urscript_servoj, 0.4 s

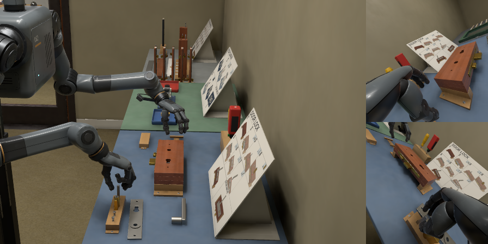R joints -23 31 -34 128 1 -56 19, 379 -146 76, 0 0 -100, 93 36 0, 24, tips 17 26 123, 25 67 125, 6 67 124, -13 40 67. L joints 0 28 4 95 73 -59 -47, 549 292 90, 18 -32 -93, -76 56 -33, 64, tips 17 -6 124, 27 -87 125, 6 -87 124, -13 -40 67. Torso joints 798. Base. Camera 586 -1481 826, 0 93 -37, 100 1 3
servoj([-0.3952, 0.5347, -0.5849, 2.2355, 0.0119, -0.9842, 0.3378]) # right
rq_move(191) # right
set_thumb([0.017, 0.026, 0.123]) # right
set_index([0.025, 0.067, 0.125]) # right
set_middle([0.006, 0.067, 0.124]) # right
set_ring([-0.013, 0.040, 0.067]) # right
servoj([0.0042, 0.4820, 0.0729, 1.6540, 1.2677, -1.0277, -0.8232]) # left
rq_move(85) # left
set_thumb([0.017, -0.006, 0.124]) # left
set_index([0.027, -0.087, 0.125]) # left
set_middle([0.006, -0.087, 0.124]) # left
set_ring([-0.013, -0.040, 0.067]) # left
set_torso([0.798])
set_base([0.000, 0.000, 0.0000])

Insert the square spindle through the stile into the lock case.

servoj([-0.3975, 0.5322, -0.5864, 2.2283, 0.0070, -0.9748, 0.3385]) # right
rq_move(206) # right
set_thumb([0.017, 0.030, 0.123]) # right
set_index([0.025, 0.062, 0.124]) # right
set_middle([0.006, 0.064, 0.124]) # right
rq_move(84) # left
set_middle([0.006, -0.088, 0.124]) # left
set_base([0.000, 0.000, -0.0001])
